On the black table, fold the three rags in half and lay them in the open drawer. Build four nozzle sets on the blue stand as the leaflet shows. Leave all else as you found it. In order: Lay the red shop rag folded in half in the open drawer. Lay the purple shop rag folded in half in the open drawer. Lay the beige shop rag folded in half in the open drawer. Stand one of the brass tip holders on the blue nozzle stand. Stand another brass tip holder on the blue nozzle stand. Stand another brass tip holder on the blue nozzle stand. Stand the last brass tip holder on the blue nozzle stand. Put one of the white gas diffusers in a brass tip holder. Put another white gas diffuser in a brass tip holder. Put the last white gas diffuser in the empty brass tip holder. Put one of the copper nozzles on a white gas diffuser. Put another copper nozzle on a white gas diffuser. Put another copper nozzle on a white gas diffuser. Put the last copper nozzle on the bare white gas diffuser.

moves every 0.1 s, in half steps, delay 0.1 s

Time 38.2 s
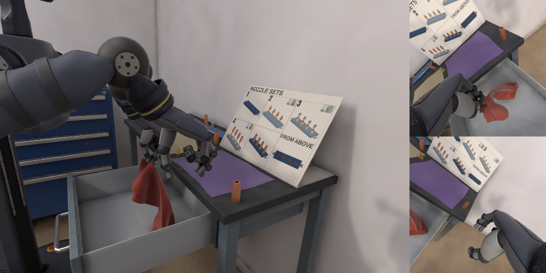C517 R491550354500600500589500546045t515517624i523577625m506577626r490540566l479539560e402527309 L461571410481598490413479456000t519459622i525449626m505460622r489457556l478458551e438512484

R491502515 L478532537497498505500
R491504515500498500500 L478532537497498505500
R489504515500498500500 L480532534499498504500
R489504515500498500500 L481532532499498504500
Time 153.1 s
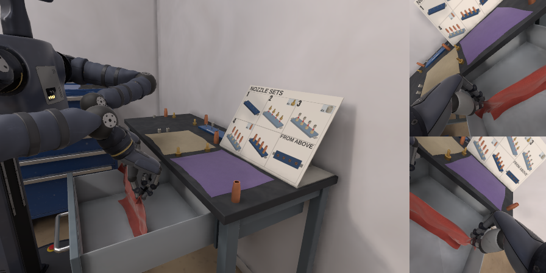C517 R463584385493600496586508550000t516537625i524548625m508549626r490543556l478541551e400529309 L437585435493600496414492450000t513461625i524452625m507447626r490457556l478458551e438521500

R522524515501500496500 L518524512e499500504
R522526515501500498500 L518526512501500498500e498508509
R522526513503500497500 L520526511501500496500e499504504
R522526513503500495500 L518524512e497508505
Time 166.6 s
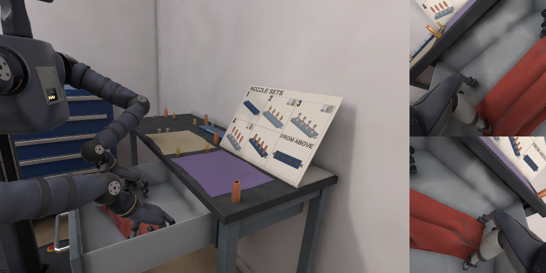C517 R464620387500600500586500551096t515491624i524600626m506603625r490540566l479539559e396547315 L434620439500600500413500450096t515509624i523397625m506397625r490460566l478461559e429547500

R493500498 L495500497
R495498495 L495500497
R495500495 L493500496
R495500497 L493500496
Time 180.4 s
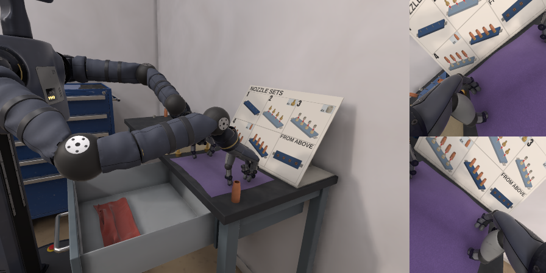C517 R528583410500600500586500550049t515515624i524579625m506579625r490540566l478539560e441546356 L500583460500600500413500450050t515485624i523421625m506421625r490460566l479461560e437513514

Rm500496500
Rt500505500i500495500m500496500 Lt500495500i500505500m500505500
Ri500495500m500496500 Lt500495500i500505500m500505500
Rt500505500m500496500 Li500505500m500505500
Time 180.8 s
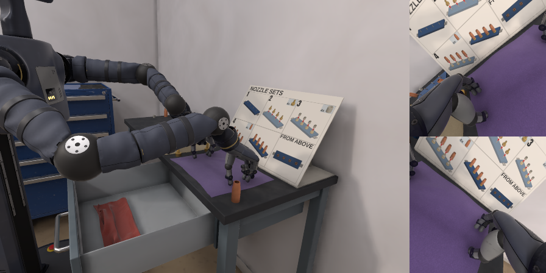C517 R528583410500600500586500550042t515518624i524575625m506574625r490540566l478539560e441546356 L500583460500600500413500450043t515484625i523426626m506426625r490460566l479461560e437513514

Rt500505500i500495500m500496501 Lt500494500i500506500m500505500
Ri500495500m500496501 Lt500494500i500506500m500505500
Rt500506500i500494500m500496500 Lt500494499i500507499m500505500
Rt500505500i500494500m500494500 Lt500493499i500508499m500505500
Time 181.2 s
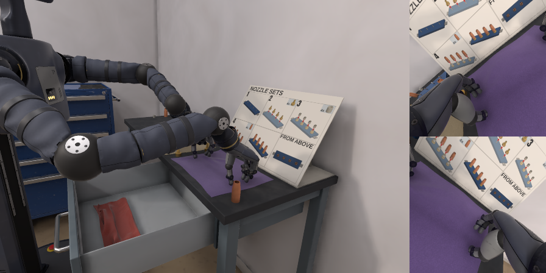C517 R528583410500600500586500550034t515521625i524571626m506570626r490540566l478539560e441546356 L500583460501600500413500450036t515482625i524429626m506432625r490460566l479461560e437513514

Rt500505500i500494500 Li500508499m500505500
Rt500506500i500493500m500495500 Lt500494500m500505500
Rt500507500i500492500m500494500 Li500505500m500505500
Rt500507500i499491499m500494500 Lt500494500i500505500m500505500
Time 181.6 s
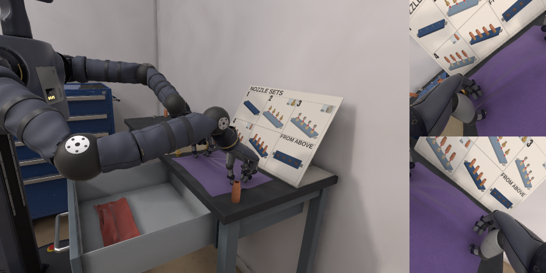C517 R529583410500600500586500550022t515527625i524566627m506563626r490540566l478539560e441546356 L500583460500600500413500450026t515479625i524437625m506438625r490460566l479461560e437513514

Rt500506500i499497499m500494500 Lt500492500i500505500m500505500
Rt500506500m500494500 Lt500497500i500505500m500506500
Rt500507499m500494499 Lt500497499i500505500m500506499
Rt501507499m500494499 Li500505500m500506500
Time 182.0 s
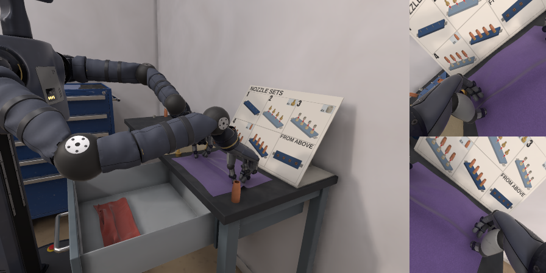C517 R528583410500600500586500550013t515532625i524563626m506556626r490540566l478539560e441546356 L500583460500600500413500450019t515477625i524443625m506444626r490460566l479461560e437513514

Rt500508499m500494499 Li500506500m500506500
Rt500503499m500495500 Li500506500m500505500
Rm500495500 Li500506499m500506499
Rt500505499i500498500m500499500 Lt500495500i499503499m500503499
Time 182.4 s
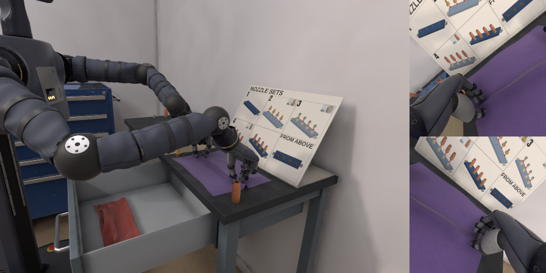C517 R528583410500600500586500550009t515533625i523563626m506551626r490540566l478539560e441546356 L500583460501600500413501450012t515476624i524449626m507449626r490460566l479461560e437513514

Rt501513497i500495499m500497498r500500499l501500499 Lt501487498i498505498m499506497r500500498l500500498
Rt502520494i499492498m499494496r500500497l501500497 Lt501479495i497507497m498509495r500500497l501500497
Rt503524491i499490496m499491494 Lt501480494i497509497m498510495
Rr500500497l501500497 Lm499507497r500500497l501499497
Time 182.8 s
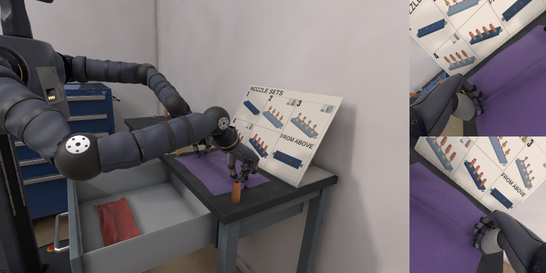C517 R528583410500600500586500551001t515539624i523557624m506552625r490540564l479539558e441546356 L500584460500600500413500450000t516467623i523453624m505455623r490460564l479461558e437513514

Ri499494498m499489495r500500497l501501497 Lt501484494i498508496m501507497r500500497
Lt502483494i498508496l500500498
Rr500500497l500500498 Lr500500497l500500498
Rr500500497l500500498 Lt501482494l500500498
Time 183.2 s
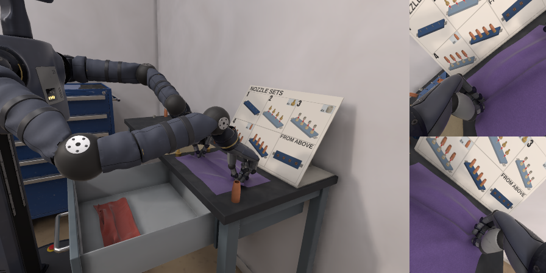C517 R528583411500600500586500551000t515539624i523557624m506552626r490540561l479540554e441546356 L500584460500600500413500450000t516466623i523454624m504457623r490460560l479460555e437513514

Rl500500498 Li497509496r500499497l500499498
Rr500501498l500501498 Ll500499498
Rr500501498 Ll500499498
Rl500501499 Lr499499498
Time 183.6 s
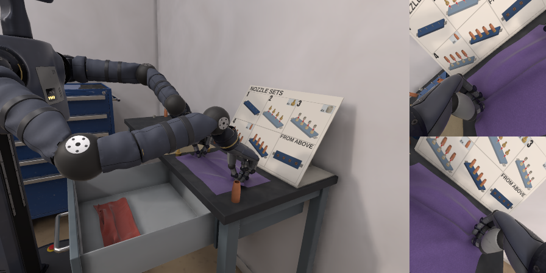C517 R528583411500600500586500551000t515539624i523557624m506552626r490541557l479540552e441546356 L500584460500600500413500450000t516466623i523453625m504457623r490459557l478459552e437513514

Rr499501499l500501499 Lt501483494l500499499
Lr499499499
Rr500501499l500501499 Lr500498499
Rr500502499
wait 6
R499500498 L502498499
R499494498 L502492499
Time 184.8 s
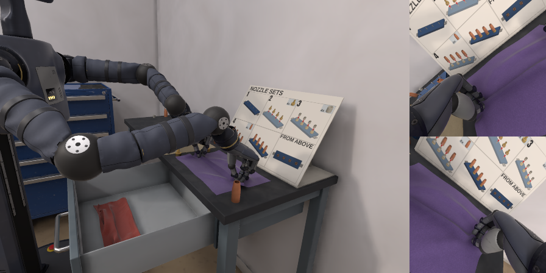C517 R528583411500600500586500551000t515539624i523557624m506552626r490543556l478542551e441546356 L500583460500600500413500450000t516466623i523453625m504457623r490457556l478458551e437513514

R501486498 L500484500
R499478498 L500476500
R500474500 L500474500
R500476500 L498476501
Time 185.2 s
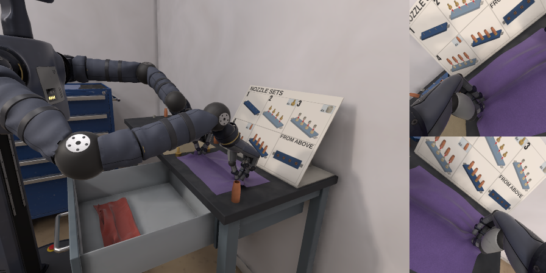C517 R528579410500600500586500550000t515539624i523557624m506551626r490543556l478542551e441545356 L500579460500600500413500450000t516466623i523453625m504457623r490457556l478458551e437511514

R500476500 L498476501
R500476500 L500476500
R500476500 L500476500
R500476500 L500476500e499482502
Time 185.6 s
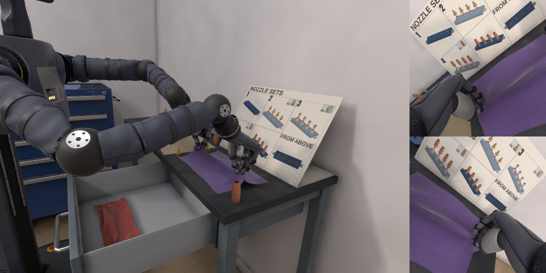C517 R528574410500600500586500550000t515539624i523557624m506551626r490543556l478542551e442543356 L500574460500600500413500450000t516466623i523453625m504457623r490457556l478458551e437509515

R500476500 L500476500e500482500
R500476500 L500478500e500486500
R500482500 L500482500e500492500
R500488500 L500486500e500494500
